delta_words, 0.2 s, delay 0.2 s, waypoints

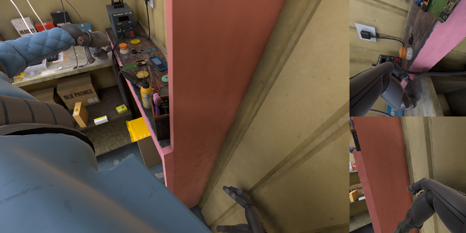R 161 595 119, -67 60 45, 33 -31 89, 96, tips 17 -13 122, 29 106 123, 6 107 125, -18 107 121. L -355 390 753, -40 77 50, -68 12 -72, 25, tips 16 -17 124, 26 -71 125, 6 -45 63, -14 -42 56. Camera 1386, 0 76 65, 100 0 0

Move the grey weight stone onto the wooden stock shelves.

R right 0 tipaway 0 L left 5 down 24 away 10 cw 1 close 15t503480496i498518495m500500501r500500500
